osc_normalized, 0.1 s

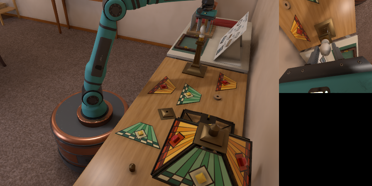R 485 599 301, 0 0 -100, -98 -20 0, 42. Base. Camera 1061 -620 809, -53 58 -62, 74 68 1

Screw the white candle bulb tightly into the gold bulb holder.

[0.000, 0.000, 0.000, -0.002, -0.005, 0.329, 0.24, 0.000, 0.000, 0.000]
